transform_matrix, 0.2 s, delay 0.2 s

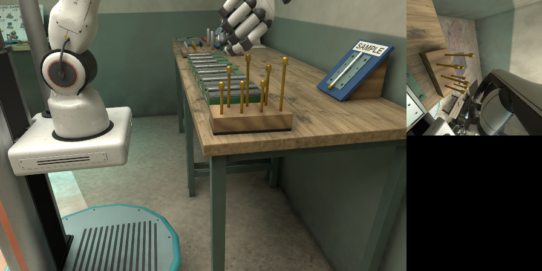R 441 -137 1007, -71 12 -69, 4 -98 -21, 12, tips 24 43 155, 25 90 156, 9 62 106, -14 57 94, -30 55 85. Base. Camera 292 -826 1118, 13 89 -43, 99 -16 -2
matrix: 0.701 0.041 -0.712 0.441 0.178 -0.977 0.119 -0.137 -0.691 -0.210 -0.692 1.007; gripper: 0.012; thumb: 0.024 0.043 0.155; index: 0.025 0.090 0.156; middle: 0.009 0.062 0.106; ring: -0.014 0.057 0.094; little: -0.030 0.055 0.085
base: 0.000 0.000 0.000

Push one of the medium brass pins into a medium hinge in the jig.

matrix: 0.777 -0.163 -0.607 0.451 -0.128 -0.987 0.101 -0.144 -0.616 -0.001 -0.788 0.983; thumb: 0.024 0.042 0.155; index: 0.025 0.089 0.157; middle: 0.009 0.062 0.105; little: -0.030 0.056 0.085
